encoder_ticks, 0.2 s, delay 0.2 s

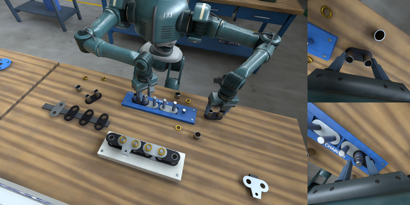R joints 87 7 -88 89 -94 91 31, 423 46 70, 1 0 -100, 77 -63 0, 40. L joints 90 79 -95 110 -92 85 -134, 395 395 50, -1 0 -100, -27 96 0, 74. Torso joints 373. Base. Camera 908 215 673, -60 -15 -78, -29 96 4
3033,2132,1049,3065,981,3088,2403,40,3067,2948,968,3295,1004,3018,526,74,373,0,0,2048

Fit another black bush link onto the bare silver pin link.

3081,2237,1097,3132,1035,3143,2347,60,3151,2875,987,3326,1062,3103,577,63,375,0,0,2048
